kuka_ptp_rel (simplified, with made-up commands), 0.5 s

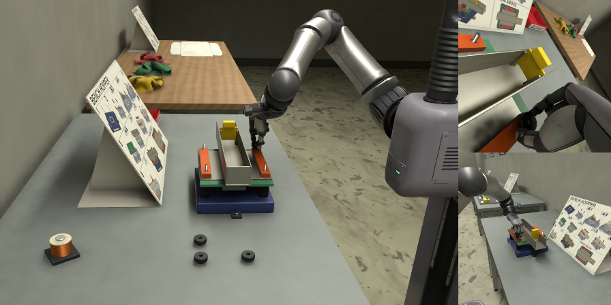R joints 145 35 45 121 -78 -94 140, 418 -167 111, -1 0 -100, 25 -97 0, 11, tips 14 23 104, 13 56 105, 6 37 53, -9 36 47. Torso joints 633. Base. Camera 612 885 522, -11 -92 -38, -99 10 4

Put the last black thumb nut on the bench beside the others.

PTP_REL {A1 5.13, A2 15.21, A3 -1.81, A4 11.11, A5 -16.33, A6 12.07, A7 -30.31}
GRIP(0.0)
SET_thumb({thumb_x 0.5, thumb_y 10.4, thumb_z -5.3})
SET_index({index_x 2.0, index_y -10.2, index_z -5.3})
